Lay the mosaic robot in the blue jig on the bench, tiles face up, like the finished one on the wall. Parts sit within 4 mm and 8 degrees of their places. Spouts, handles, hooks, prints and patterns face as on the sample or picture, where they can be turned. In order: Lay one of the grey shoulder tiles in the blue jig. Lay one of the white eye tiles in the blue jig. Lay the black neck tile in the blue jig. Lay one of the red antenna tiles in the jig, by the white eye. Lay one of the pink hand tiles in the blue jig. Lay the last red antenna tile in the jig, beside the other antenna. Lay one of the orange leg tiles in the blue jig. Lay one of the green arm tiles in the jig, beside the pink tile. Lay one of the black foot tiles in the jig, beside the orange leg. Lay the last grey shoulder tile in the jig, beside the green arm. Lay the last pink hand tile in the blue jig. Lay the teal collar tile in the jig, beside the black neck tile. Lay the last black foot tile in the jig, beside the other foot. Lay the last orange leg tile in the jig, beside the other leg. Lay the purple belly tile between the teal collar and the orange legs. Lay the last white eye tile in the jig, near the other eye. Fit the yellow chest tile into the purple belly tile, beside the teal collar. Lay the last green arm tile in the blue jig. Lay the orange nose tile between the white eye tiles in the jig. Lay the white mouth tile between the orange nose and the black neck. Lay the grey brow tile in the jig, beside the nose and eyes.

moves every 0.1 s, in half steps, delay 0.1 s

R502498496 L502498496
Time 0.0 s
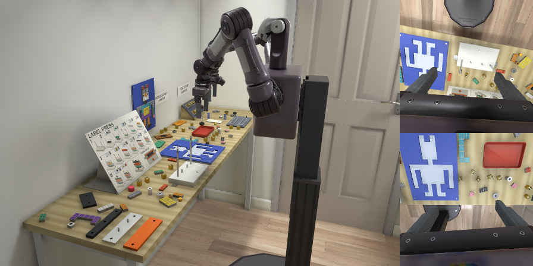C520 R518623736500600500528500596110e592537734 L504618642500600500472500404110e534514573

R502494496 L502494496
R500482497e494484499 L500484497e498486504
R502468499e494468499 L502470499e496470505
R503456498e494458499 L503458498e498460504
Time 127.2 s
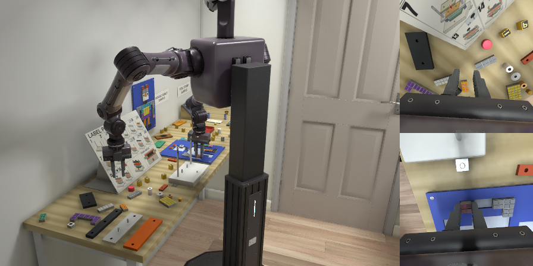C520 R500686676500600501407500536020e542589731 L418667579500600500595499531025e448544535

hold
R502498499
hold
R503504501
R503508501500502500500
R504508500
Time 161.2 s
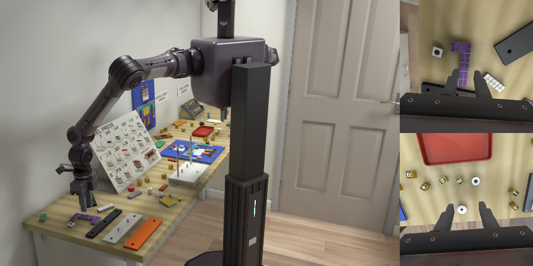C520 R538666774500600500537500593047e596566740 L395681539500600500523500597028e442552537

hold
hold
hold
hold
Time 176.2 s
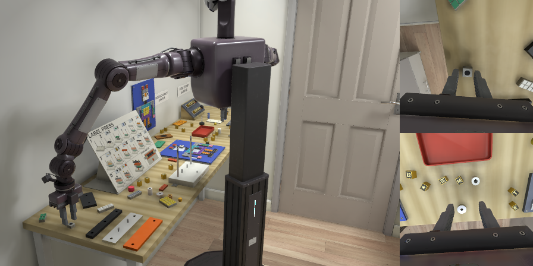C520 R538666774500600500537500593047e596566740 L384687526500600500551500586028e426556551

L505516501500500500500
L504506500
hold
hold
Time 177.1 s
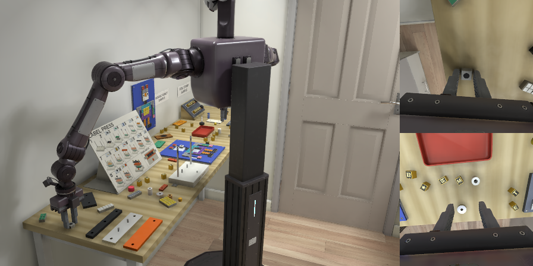C520 R538666774500600500537500593047e596566740 L384690526500600500550500586020e423558554

hold
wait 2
L504470500
Re497498502 L507440503e540452458
L519430528502498499500e542442461
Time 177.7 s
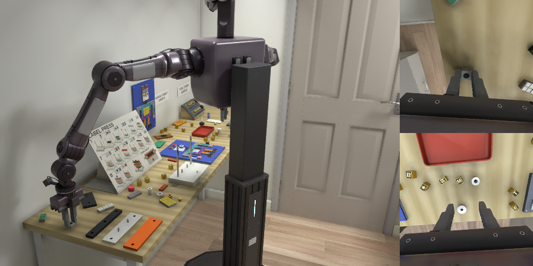C520 R538666774500600500537500593047e596566740 L384686526500600500550500586019e428552548

L529436557e540442469
L537448581e540450474
L543460591500498500500
L545468594
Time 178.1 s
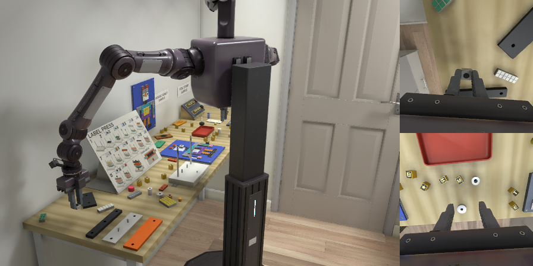C520 R538666774500600500537500593047e596566740 L390674537500600500550500587019e435543543

L546472593500498500500
L548474592
L548474592502498499500e517496490
L548476592502496499500
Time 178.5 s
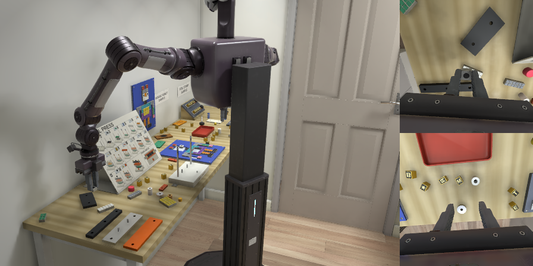C520 R538666774500600500537500593047e596566740 L400667558500600499549501587019e441537541

L548480595
L549488594500498500500
L549496597500498500500
L549504597500498500500
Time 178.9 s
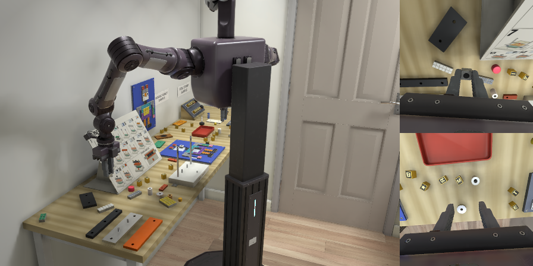C520 R538666774500600500537500593047e596566740 L410663579500600500547500588019e441538540

L549506597502496499500
L549508594
L548508595
L547508595500498500500
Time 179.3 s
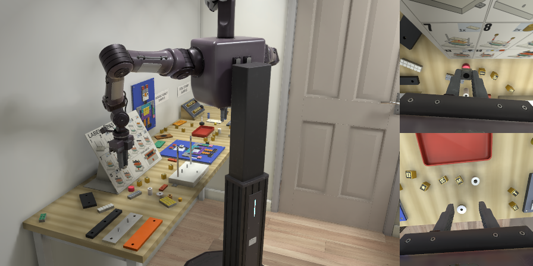C520 R538666774500600500537500593047e596566740 L420665601500600500545500589019e431545546

L549508597
L550508596500498500500
L547506595500496500500
L547506595e453562600
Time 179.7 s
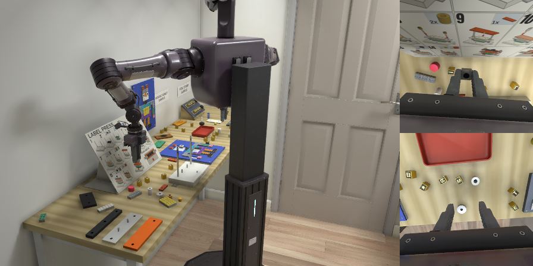C520 R538666774500600500537500593047e596566740 L431667622500600500544500590019e419558560

L549508594500498500500e458554609
L547508595500498500500e469548619
L549508594500498500500e480544622
L549508594500496500500
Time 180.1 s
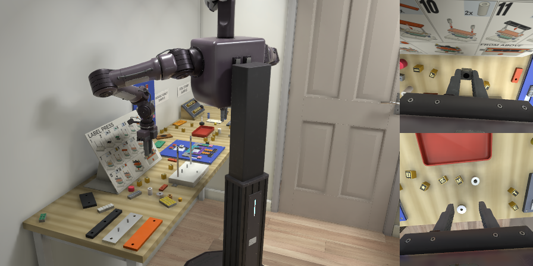C520 R538666774500600500537500593047e596565740 L441668644500600500542500591019e410570583

L549506594
L549506594e511524619
L549508594501498502500e515500626
L547506595e525498620
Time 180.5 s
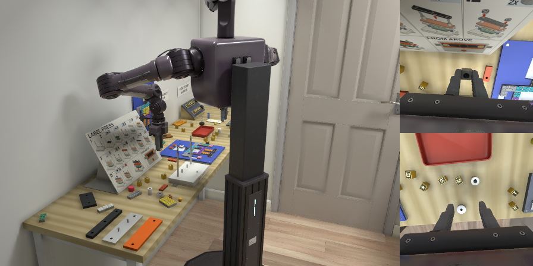C520 R538667774500600500537500593047e596566740 L452670665501600499540500592019e410578609

L546506593502498499500e534492612
L546510589e541496599
L541510585502498499500
L537516573
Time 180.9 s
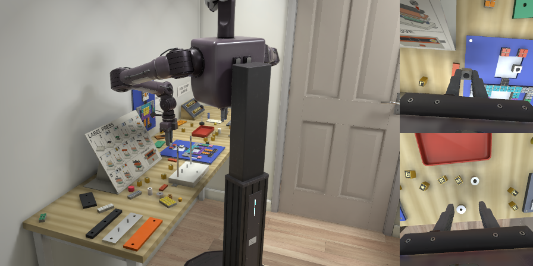C520 R538667774500600500537500593047e596566740 L463673689500600499538500592019e420578639

L533520564501498502500
L527524554
L523528542502498499500
L514532527
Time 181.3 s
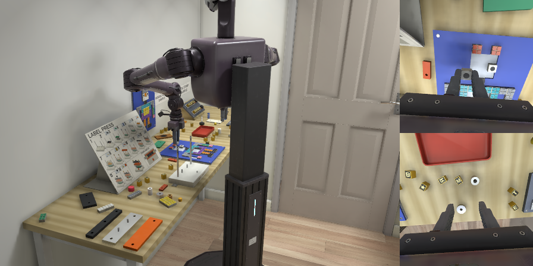C520 R538667774500600500537500593047e596566740 L470678703500600499537501593019e430582650

L506534510
L503530501
L498520497
L499510498
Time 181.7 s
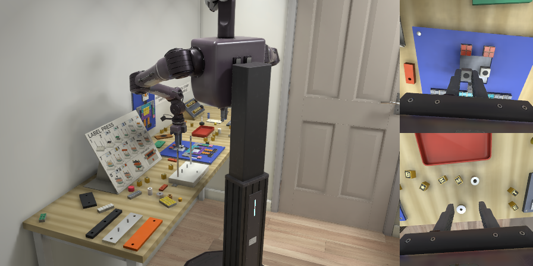C520 R538667774500600500537500593047e596566740 L472685706500600500537500593019e433584651

L501502497
hold
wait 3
L500498496
L499498494
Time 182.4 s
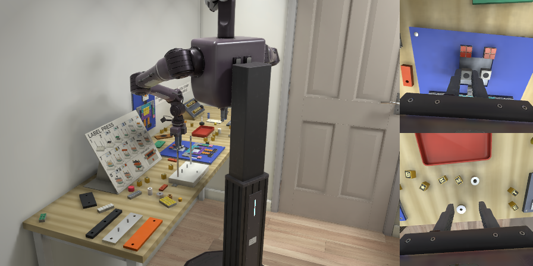C520 R538667774500600500537500593047e596566740 L472686706500600500537500593019e433585651

hold
hold
hold
L499500498
L498502497
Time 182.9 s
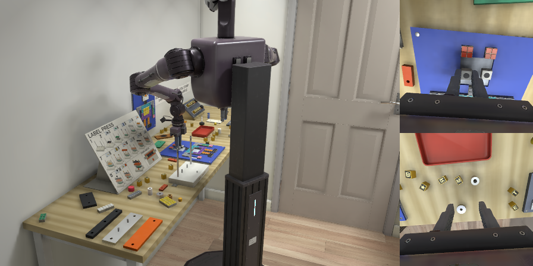C520 R538667774500600500537500593047e596566740 L472686706500600500537500593019e433585651

L500506496
L500506496
L500504496
L499504494
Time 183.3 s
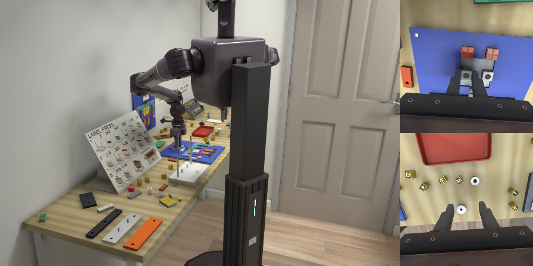C520 R538667774500600500537500593047e596566740 L471687706500600500537500593019e433585651

hold
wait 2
L498498497500500500510
L498498497500500500506
hold
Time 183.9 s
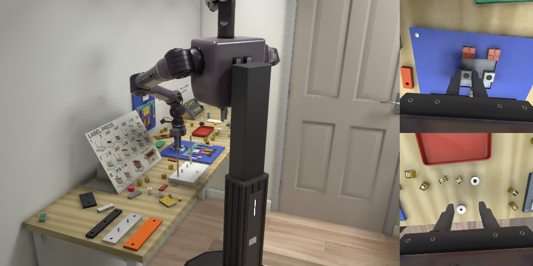C520 R538667774500600500537500593047e596566740 L471688705500600500537500593019e433586650

hold
L501486497
L501464497
L497450479500502500500
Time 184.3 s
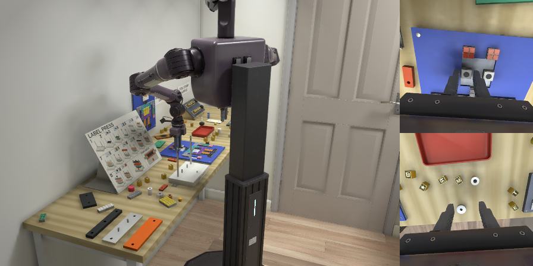C520 R538667774500600500537500593047e596566740 L471686705500600500537500593025e433585650

L490450445500504500500
L483456417501508502525
L482466404501510502500e450478444
L484476395498510501500
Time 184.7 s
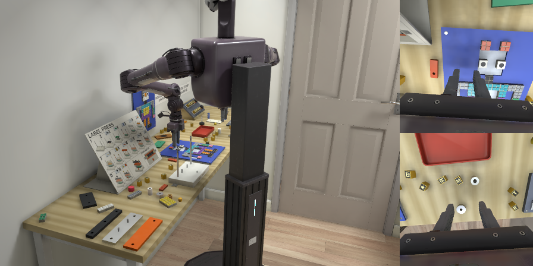C520 R538667774500600500537500593047e596566740 L469675692500600501541500591025e424581643

L484484395498508501500
L484490395498508501500
L483496394498510501500
L481500395500510500500
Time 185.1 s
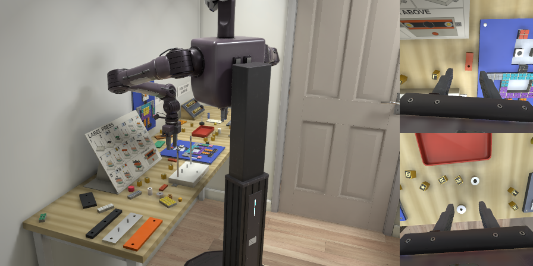C520 R538667774500600500537500593047e596565740 L465672670499600500547501588050e414577627

L481502395499510498500
L479502394499508498500
L479504394499508498500
L480506396500510496500e496466384
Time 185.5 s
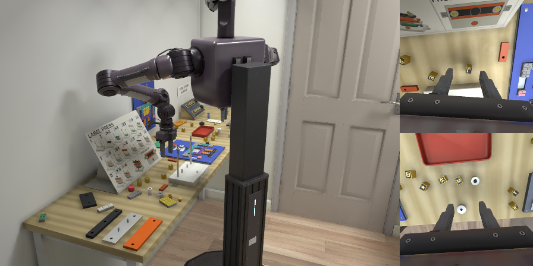C520 R538666774500600500537500593047e596565740 L461673647499600500553500585050e409575606

L478506397500510496500e508462377
L480504396501510497500
L485504393500510496500
L489502395501510497500
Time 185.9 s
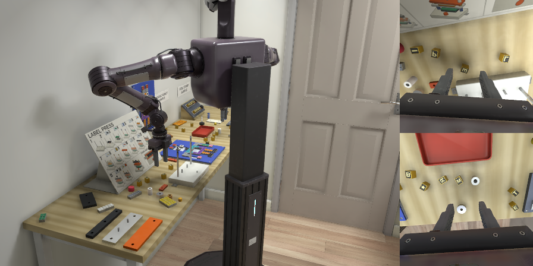C520 R538666774500600500537500593047e596566740 L456674621503600500560499580050e413564570

L493502395501510497500
L500500395501510497500
L506498394502512499500e570430423
L516500395503512501500e557432452
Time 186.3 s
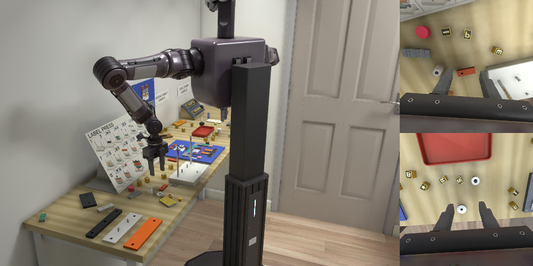C520 R538666774500600500537500593047e596566740 L455674601505600500565497576050e425555551

L526504399502510503500e529438483
L533512403502510503500e498458508
L540518411500510504500e473496528
L544524425499508505500e460526531
